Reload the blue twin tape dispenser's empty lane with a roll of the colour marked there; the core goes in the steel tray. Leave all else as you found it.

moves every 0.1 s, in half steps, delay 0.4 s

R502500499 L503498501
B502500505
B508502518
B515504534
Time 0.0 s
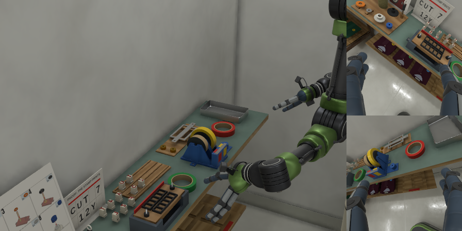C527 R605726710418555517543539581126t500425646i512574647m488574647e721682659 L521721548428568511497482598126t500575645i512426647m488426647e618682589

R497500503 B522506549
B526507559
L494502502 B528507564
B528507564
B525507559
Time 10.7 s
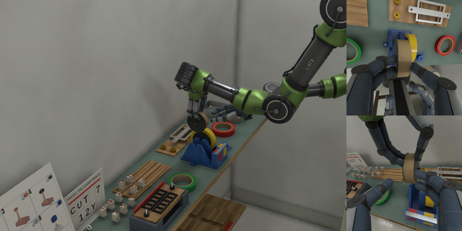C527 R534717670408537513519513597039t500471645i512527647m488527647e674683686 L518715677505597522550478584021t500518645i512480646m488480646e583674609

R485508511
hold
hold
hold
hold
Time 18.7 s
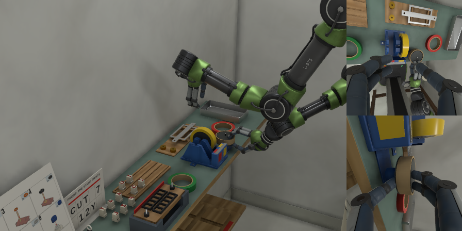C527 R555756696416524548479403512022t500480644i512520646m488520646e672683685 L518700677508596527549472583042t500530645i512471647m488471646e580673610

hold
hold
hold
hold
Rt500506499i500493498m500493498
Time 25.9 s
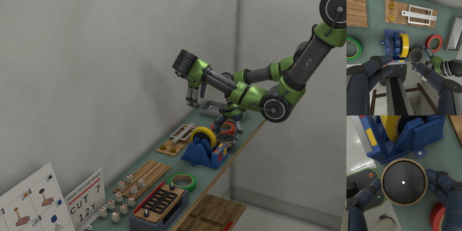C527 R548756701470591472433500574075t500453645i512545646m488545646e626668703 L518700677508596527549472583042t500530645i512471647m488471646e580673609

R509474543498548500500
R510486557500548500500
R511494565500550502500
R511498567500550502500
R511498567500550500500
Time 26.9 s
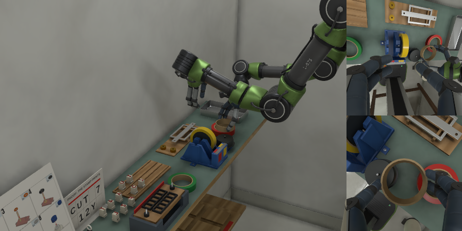C527 R549747716460591491480500598075t500453645i512545646m488545646e644677700 L518700678508596527549472583042t500530645i512471647m488471646e580673610

R509498570500550502500
R511498569502552500500
R509498570502552500500
R509498570502550500500
R509500568500550500500
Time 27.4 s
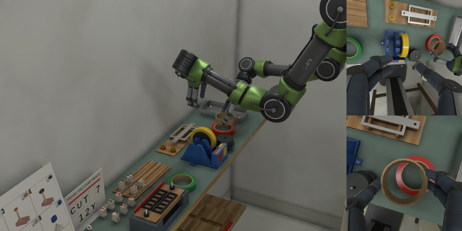C527 R551747732460591507519501598075t500453645i512545646m488545646e648678701 L518700677508596527549472583042t500530645i512471647m488471646e580673610

R509500570500550502500
R509498570500550502500
R507498570500550500500
R507498570502550500500
R507498570502550500500
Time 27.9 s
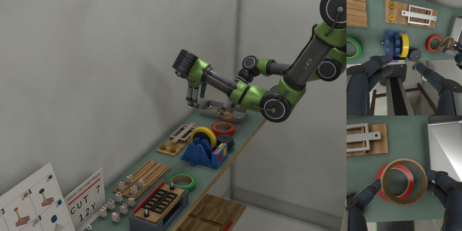C527 R552747745464591519549501587075t500453645i512545646m488545646e650678702 L518700677507596527549472583042t500530645i512471647m488471646e580673610

R509498568502550500500
R507498570500550500500
R507498570500550502500
R509500566500552500500
R506502560502552500500
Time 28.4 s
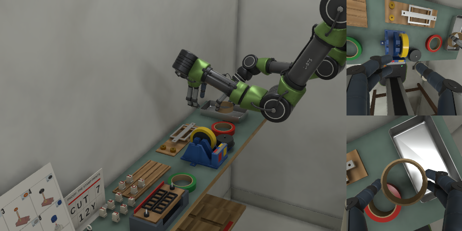C527 R553747762474592531578501562075t500453645i512545646m488545646e649677704 L518700678507596527549472583042t500530645i512471647m488471646e580673610

R505510546502550500500
R502518530502546500500
R501518516502538500500
R500514506502528502500
R500508500
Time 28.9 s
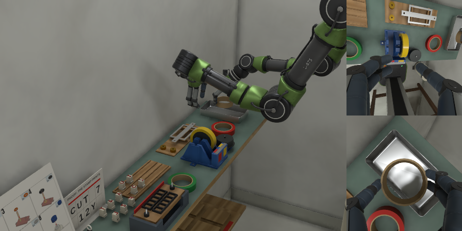C527 R554748776487592538595501530075t500453645i512545646m488545646e645675708 L518700678507596527549473583042t500530645i512471647m488471646e580673610

hold
R502500498500502500500
hold
hold
hold
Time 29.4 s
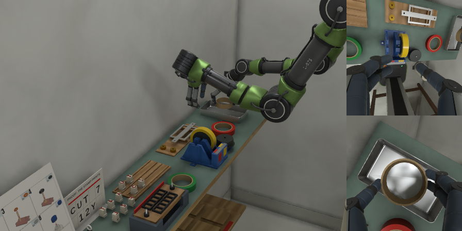C527 R554751779495591540600501509075t500453645i512545646m488545646e641674709 L518700678507596527549472583042t500530645i512471647m488471646e580673610

R502504500
R504510500
R504522500
R504534500500500498500
R504540500
R504542500
R502534500
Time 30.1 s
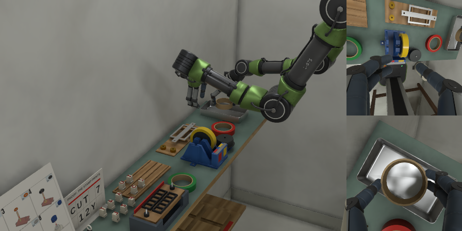C527 R554751779496591540600501508075t500453645i512545646m488545646e641673709 L518700678508596527549472583042t500530645i512471647m488471646e580673609

R502526500
R502516500
hold
R504504498
R502500498
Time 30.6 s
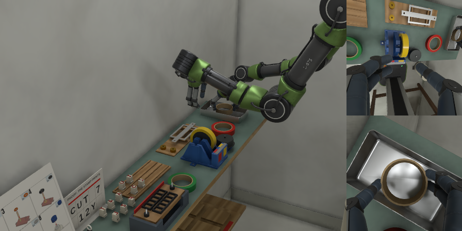C527 R555760779497592540600500508075t500453645i512545646m488545646e638671712 L518700678507596527549473583042t500530645i512471647m488471646e580673610

hold
hold
hold
hold
Rt500504500i500497500m500497500
